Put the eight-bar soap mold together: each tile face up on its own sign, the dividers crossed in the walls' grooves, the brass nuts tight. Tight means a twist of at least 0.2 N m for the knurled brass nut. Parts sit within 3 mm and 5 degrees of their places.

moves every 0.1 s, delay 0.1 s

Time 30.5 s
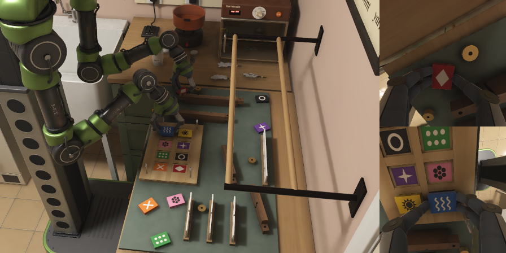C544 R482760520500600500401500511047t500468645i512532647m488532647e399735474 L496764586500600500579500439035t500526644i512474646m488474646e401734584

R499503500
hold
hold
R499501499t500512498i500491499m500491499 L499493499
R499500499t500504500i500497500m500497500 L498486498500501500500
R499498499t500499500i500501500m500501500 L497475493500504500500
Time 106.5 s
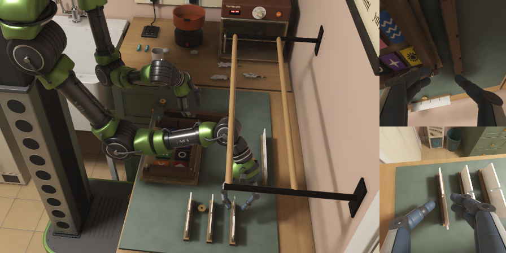C544 R539750428484586451402490516029t500476645i512523646m488523647e448722469 L507746537540591492537492592045t500531645i512470647m488470647e420734579

L498519523487482495500
L498519515491488496500
L500515508495493498500
L501512503
hold
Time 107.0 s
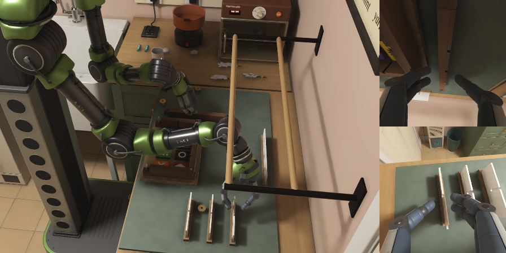C544 R539750428484586451402490516029t500476645i512523646m488523647e448722469 L507753544549587488516505599045t500531645i512470647m488470647e414735585

hold
hold
hold
R498504498t500503500i500496500m500496500 L502504500t500497500i500504500m500504500
R497510495t500504500m500495500 L504508499t500496500i500505500m500505500
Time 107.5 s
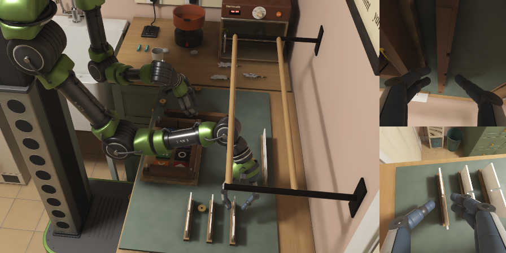C544 R539750427484586451402491516028t500477645i512522646m488522647e448722469 L507754544549587488516505599044t500531645i512470647m488470647e414735585

R496514492t500504500i500496500m500495500 L506512499t500496500i500505500m500505500
R495515491t500504500i500496500m500495500 L506513498t500496500i500505500m500505500
R495514492t500504500i500496500m500495500 L505512498t500496500i500505500m500505500
R496513493t500504500i500496500m500495500 L505510499t500496500i500505500m500505500
R497509495t500504500i500496500m500495500 L504507499t500496500i500505500m500505500
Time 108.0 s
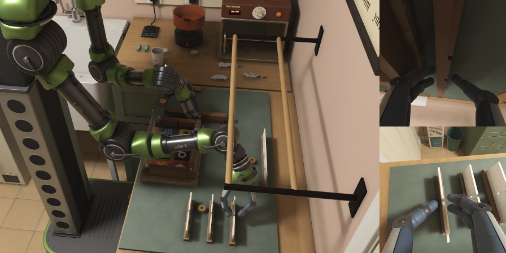C544 R538756424484586451402490516015t500483645i512516646m488514647e446723468 L510759543548587488516505599029t500524645i512478647m488478646e415735584

R498506497t500504500i500496500m500495500 L502505500t500496500i500505500m500505500
Rt500504500i500496500m500495500 Lt500496500i500505500m500505500
Rt500504500i500496500m500495500 Lt500496500i500505500m500505500
R499500500t500504500i500496500m500494500 Lt500496500i500505500m500505500
R499499500t500504500i500495500 Lt500499501i500505500m500505500
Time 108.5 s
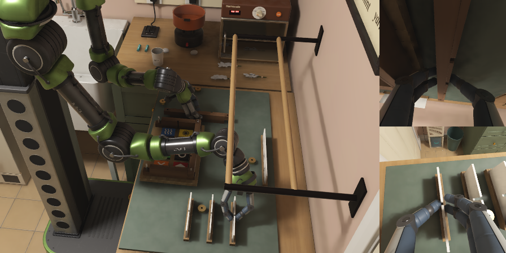C544 R537758423484586451402490516003t500489645i512510646m488508647e445724468 L511761543549587488516505599018t500519645i512485647m488485647e415735584

Rt500499500i500495500m500499499 Lt500496499i500504499m500503499
Ri500495500 Lt500485494i500510496m500510496
Rt500510496i500494497m500490496 L500500500t500476488i500517492m500517492
Rt500521490i500489494m500483493 Lt500474487i500519491m500519491
R499499500t500528484i500483490m500478489 Lt500474487i500521490m500521490
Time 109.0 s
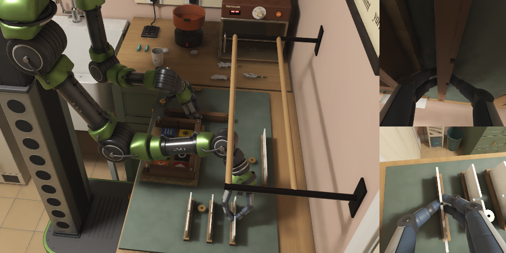C544 R537758423484586451402490516000t500491645i512506646m488506647e445724468 L511761543549587488516505599014t500517644i512486647m488486646e415735584

R499499500t500525485i500482490 Lt500475488
Rm500478488
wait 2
R499499500 L498493500
L497486499501502500500
L493474496502506501500
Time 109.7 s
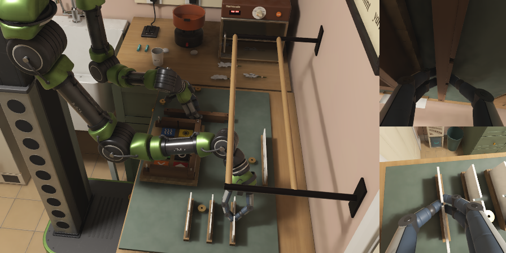C544 R537758423484586451402490516000t500492644i512506646m488506647e445724468 L511760543549587488516505599014t500517644i512486647m488486646e416735584

L489464492503512502500
L481456485503520503500
L475454480504527504500
L472461477505531505500
L471470475504532504500
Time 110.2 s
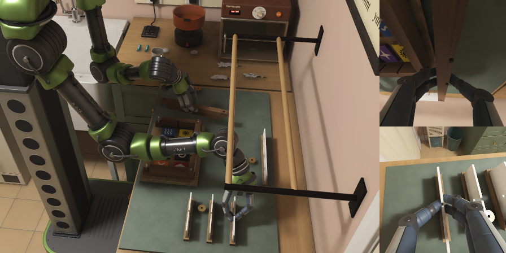C544 R537758423484586451402490516000t500492644i512506646m488506647e445724468 L505745538541589481539502592014t500517644i512486647m488486646e417735583

L469479470503535504500
L466486465502537505500
L464490462501540504500
L463493460500541504500
L463495459498541502500
